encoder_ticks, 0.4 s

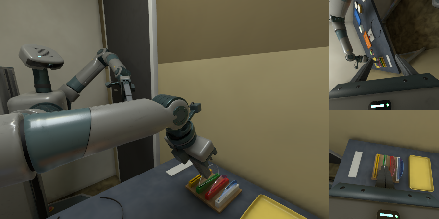R joints 39 103 -34 106 -78 59 -2, 521 -623 63, 54 9 -84, 18 -98 1, 0. L joints 135 8 -111 112 -20 15 -129, 403 -250 203, -9 -79 -61, 13 60 -79, 85. Torso joints 469. Camera 225 -921 359, 46 86 -23, 88 -47 -1
2489,3223,1656,3256,1157,2714,2023,0,3586,2142,789,3327,1825,2224,584,85,469

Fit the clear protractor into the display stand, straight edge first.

2511,3253,1578,3278,1172,2614,2004,0,3585,2142,789,3327,1825,2225,584,85,469
